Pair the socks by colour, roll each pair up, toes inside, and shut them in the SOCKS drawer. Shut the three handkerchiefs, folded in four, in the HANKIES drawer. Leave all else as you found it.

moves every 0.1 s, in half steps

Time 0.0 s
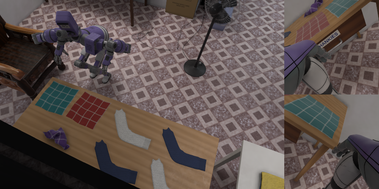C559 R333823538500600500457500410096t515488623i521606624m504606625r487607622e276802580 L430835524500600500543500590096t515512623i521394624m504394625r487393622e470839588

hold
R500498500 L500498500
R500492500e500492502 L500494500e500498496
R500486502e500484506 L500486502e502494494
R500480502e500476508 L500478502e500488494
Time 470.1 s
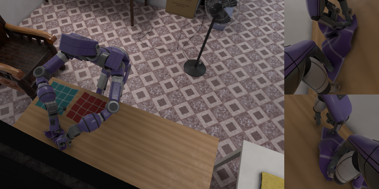C559 R355842377500600500500500400000t514544621i517553622m507545563r490543556e320788468 L372841348495593463599500488016t515475624i515432626m507457574r490460566e456799404

hold
Rt504518492i503481491 Lt500499501
R500506500t504519492
Li500500499
Ri503481490
Rt504520491i503480490
Li500499501
hold
L501504497t501500499
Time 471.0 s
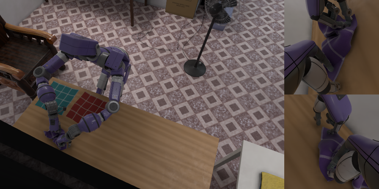C559 R355842377500600500500500400000t514544622i517552623m507545563r490543556e320788468 L372841348496593463599500488015t515474625i515431626m507457574r490460566e456799404

L507502496
L514502497
L516502497t500501500i500501499
L516502497i500502499
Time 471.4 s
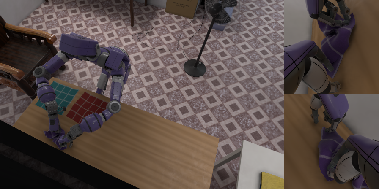C559 R355842377500600500500500400000t514544622i517552623m507545563r490543556e320788468 L375841348495593463599500488015t515475624i515431625m507457574r490460566e458799404

L516502497
L516502497
L516502497t500500501
L514502497
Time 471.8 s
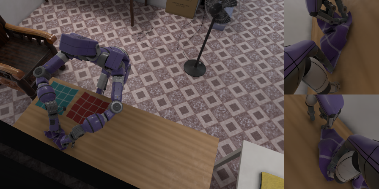C559 R355842377500600500500500400000t514544622i517552623m507545563r490543556e320788468 L379841347495593463599500488014t515474624i515432625m507457574r490460566e462800404

L514502497t500501501
L516502497
L516502497
L513502496t501502500
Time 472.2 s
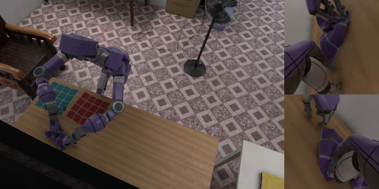C559 R355842377500600500500500400000t514544622i517552623m507545563r490543556e320788468 L382841347495593463599500488014t514474625i515432625m507457574r490460566e464800405

hold
L504502498
Lt501502500
L500502500
Lt501502500
